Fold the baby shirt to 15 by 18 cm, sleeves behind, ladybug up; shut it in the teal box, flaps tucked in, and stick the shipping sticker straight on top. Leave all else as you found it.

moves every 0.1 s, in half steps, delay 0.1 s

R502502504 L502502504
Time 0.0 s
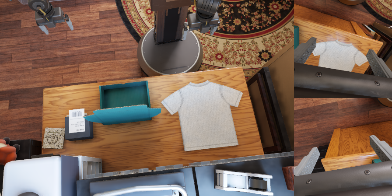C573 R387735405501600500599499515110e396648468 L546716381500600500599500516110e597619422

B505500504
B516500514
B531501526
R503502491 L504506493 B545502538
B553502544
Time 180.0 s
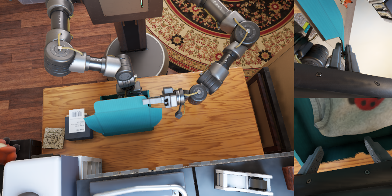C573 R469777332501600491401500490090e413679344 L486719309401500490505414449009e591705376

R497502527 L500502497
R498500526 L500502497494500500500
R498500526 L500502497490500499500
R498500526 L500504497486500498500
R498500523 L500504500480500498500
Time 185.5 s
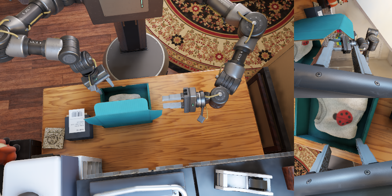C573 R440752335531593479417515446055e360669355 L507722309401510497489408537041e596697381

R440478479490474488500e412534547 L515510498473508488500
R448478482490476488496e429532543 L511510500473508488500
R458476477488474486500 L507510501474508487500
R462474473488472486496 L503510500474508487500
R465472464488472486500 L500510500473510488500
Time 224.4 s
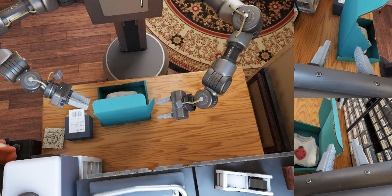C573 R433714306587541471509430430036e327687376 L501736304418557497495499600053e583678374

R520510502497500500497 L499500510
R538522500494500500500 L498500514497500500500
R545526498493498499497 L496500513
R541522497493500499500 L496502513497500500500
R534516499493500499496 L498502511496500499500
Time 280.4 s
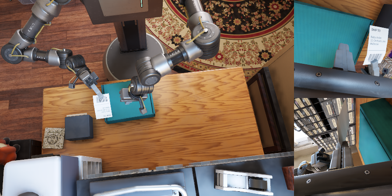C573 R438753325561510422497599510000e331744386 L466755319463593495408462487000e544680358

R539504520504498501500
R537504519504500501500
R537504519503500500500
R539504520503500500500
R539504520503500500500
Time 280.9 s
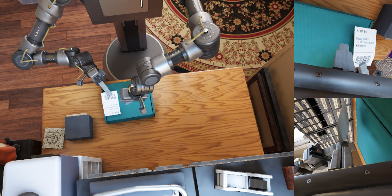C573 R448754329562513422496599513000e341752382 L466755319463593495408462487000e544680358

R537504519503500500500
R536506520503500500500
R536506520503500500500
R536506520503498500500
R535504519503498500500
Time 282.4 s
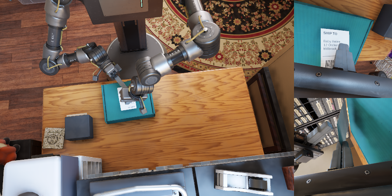C573 R465757336562518424496598520000e364770382 L466755319463593495408462487000e544679358

R503508508
R503510508
R503510508
R503510508
R503512508
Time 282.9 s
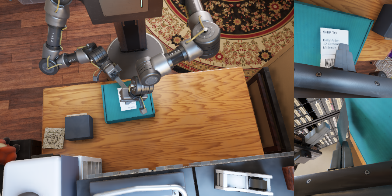C573 R465759336562518424496598520000e363770382 L466755319463593495408462487000e544679358

R503514508 L500504503
R503516508 L500508503
R503518511 L499514504
R502520513 L497518503
R500518514 L497522503
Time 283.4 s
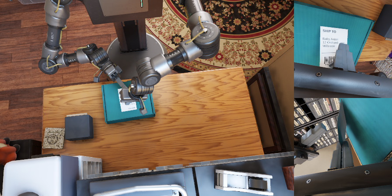C573 R465762336562518424496598520000e362770384 L466756319463593495408462487000e544680358

R500516514 L494526503
R502512513 L496528504
R502508510 L497528503
R503504508 L499524501
L499524501
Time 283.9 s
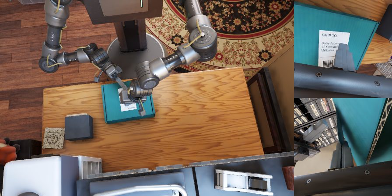C573 R465766338562518424496598520000e361772386 L464762318463593495408462487000e543684357

L500522503
R503500506 L499520504
L499518504
L500518506
L502516504
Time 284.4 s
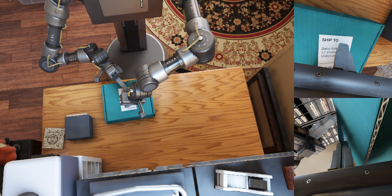C573 R465766338562518424496598520000e361772387 L464768318463593495408462487000e542687356

L500514503
L500510503
hold
L502504504
L502504504
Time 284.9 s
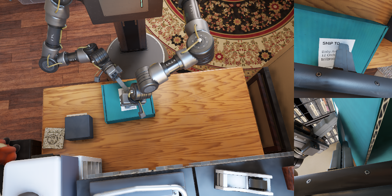C573 R465766338562518424496598520000e361772387 L464770318463593494408462487000e542689356

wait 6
L502506504
hold
hold
R503500508500500500508
L502506504
R502498507
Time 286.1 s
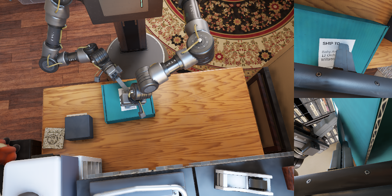C573 R465766338562518424496598520001e361772387 L464771318463593494408462487000e542690356

R503498506
R503498506500500500506
hold
R502498507
R499498510
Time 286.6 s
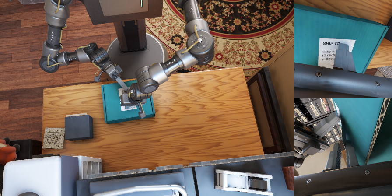C573 R465766338562518424496598520013e361772387 L464771318462593494408462487000e542690356

R495498517
R491496524
R485496530
R484496529
R482498525497498500500e476482494
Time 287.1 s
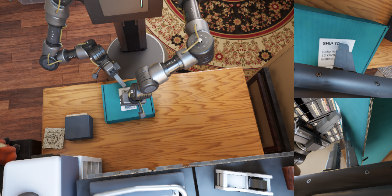C573 R462765342562518424496598520013e360774391 L464771318463593494408462487000e542690356

R481498518494492500500e444450469
R476498514490482499500
R469498510487478499500
R465498508489476500500
R462498506489476500500 L502506504
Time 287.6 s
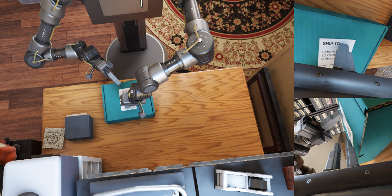C573 R455764345571512431495599512013e345763390 L464771318463593494408462487000e542690356

R459498503489476500503
R456500503492476500500
R453500500497480500505
R449500499500482500500
R447498495500482500500
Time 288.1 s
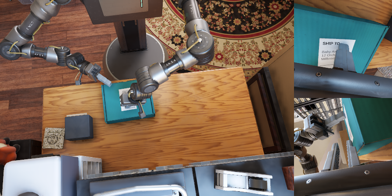C573 R443763345583508445493600505018e327741391 L464771318463593494408462487000e542690356

R445498495500480500500
R445496492500480500504
R449496493500482500500
R453496495499482501515
R457494493500486503500
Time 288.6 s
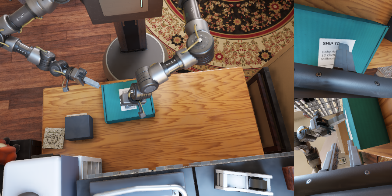C573 R429762343591508460492600504029e316726398 L464771318463593494408462487000e542690356

R459490492502488504515
R463486490503490506500
R464482486502490507515
R467480486502490507500
R471476484500490506515
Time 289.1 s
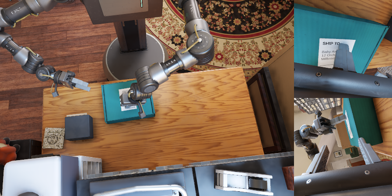C573 R418758340594513470487599504065e312717403 L464771318463593494408462487000e542690356

R474474484500490506500
R477474484502492504500
R486482492502496504500
hold
R501500501
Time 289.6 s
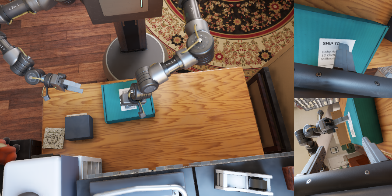C573 R412752336595518476483598504080e311712405 L464771318463593494408462487000e542690356

hold
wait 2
R501504501
hold
R501504501
R501502501
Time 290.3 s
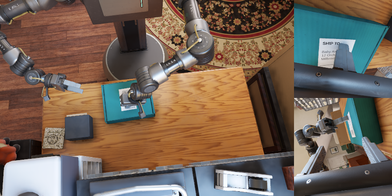C573 R412753336595518476483598504080e311712405 L464771318463593494408462487000e542690356

hold
hold
L496506502
L490506502
L486506500
L484506499
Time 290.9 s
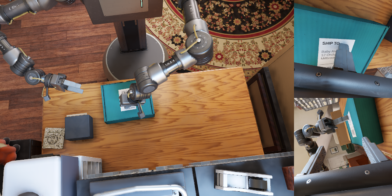C573 R412753336595518476483598504080e311712405 L463771318463593494408462487000e541690355

L484504499
L486504500
L487504499
L487504499
hold
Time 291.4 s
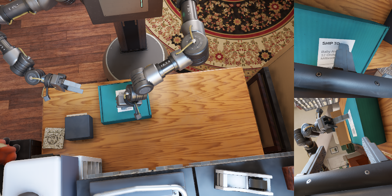C573 R412753336595518476483598504080e311712405 L459771317463593495408462487000e537690355

L497504503
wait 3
L500500503
L502496504500502500500
L502494504
L502494507
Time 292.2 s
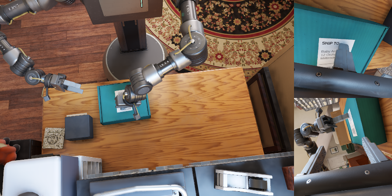C573 R412753336595518476483598504080e311712405 L458770316463593495408462487000e536690355

L501496517
L498498528
L498500534
L498502534
L499506521
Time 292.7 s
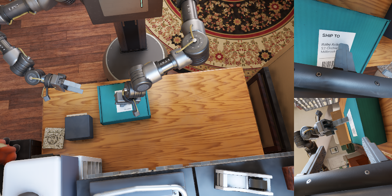C573 R412753336595518476483598504080e311712405 L458769321463593495408462488000e537689355

L500510511
L502512504
L502510504
L502506504
hold
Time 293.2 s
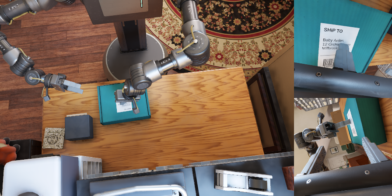C573 R412753336595518476483598504080e311712405 L458771323463593495408462488000e538690355

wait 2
L502502504
L502498504
L502494504
L500492506
L499494516
L498498528
L497500535
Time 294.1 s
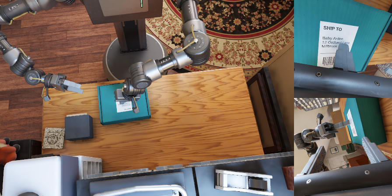C573 R412753336595518476483598504080e311712405 L457770324463593495408462488000e538689355

L498502534
L501506523
L500510511
L502512504
L500510503e490504499
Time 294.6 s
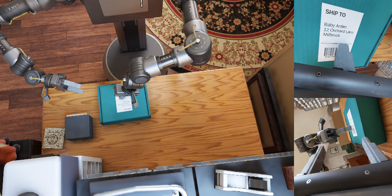C573 R412753336595518476483598504080e311712405 L457770330463593495408462488000e539690355

Re509502476 L501506501e489506498
Le493508499
hold
hold
L502502504
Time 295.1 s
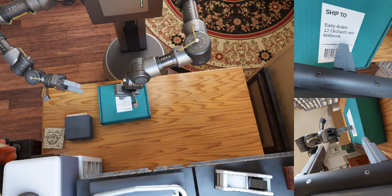C573 R412753336595518476483598504080e311711404 L457771330463593495408462488000e539690355

L502496504
L502492504
L500490506
L499494516
L498498528
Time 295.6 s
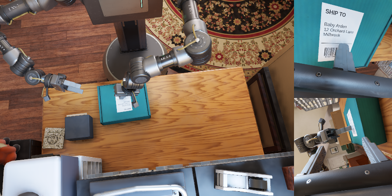C573 R412753336595518476483598504080e311711404 L457770330463593495408462488000e539689355

L497500535
L497502535
L499506524
L500510511
L502512504
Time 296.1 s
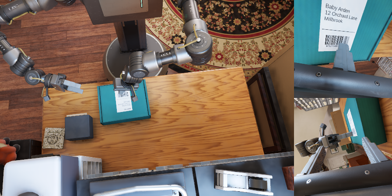C573 R412753336595518476483598504080e311711404 L456770337463593495408462488000e540689355

L501512501
hold
L502504504
hold
hold
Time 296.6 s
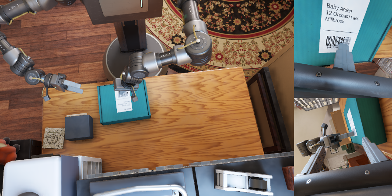C573 R412753336595518476483598504080e311711404 L456771337463593495408462488000e540690355

hold
L502506504
L502508504
hold
L502510504
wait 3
L502508504
L502504504
L502498504
L502492504
L501488501
L505492483
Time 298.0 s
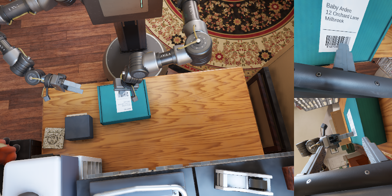C573 R412753336595518476483598505080e311711404 L456770337463593495408462488000e540690355

L507498463
L507500454
R501502501 L507502457
L505506474
L503510494
